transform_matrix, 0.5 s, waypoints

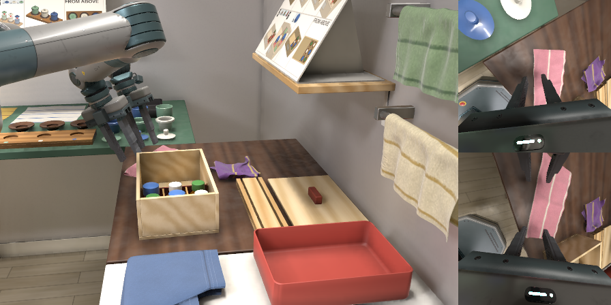R 432 160 55, 38 -3 -92, 84 -41 36, 44. L 488 288 45, 31 -19 -93, 87 -35 36, 37. Base. Camera 476 -1122 532, 18 92 -35, 98 -19 0
right matrix: 0.393 0.836 0.382 0.432 0.910 -0.414 -0.031 0.160 0.133 0.360 -0.924 0.055; gripper: 0.044
left matrix: 0.391 0.866 0.312 0.488 0.919 -0.347 -0.189 0.288 -0.056 0.361 -0.931 0.045; gripper: 0.037
base: 0.000 0.000 0.000

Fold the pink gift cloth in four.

right matrix: 0.403 0.838 0.368 0.435 0.905 -0.425 -0.023 0.154 0.137 0.342 -0.930 0.067
left matrix: 0.423 0.860 0.285 0.489 0.905 -0.385 -0.183 0.288 -0.047 0.336 -0.941 0.050; gripper: 0.040
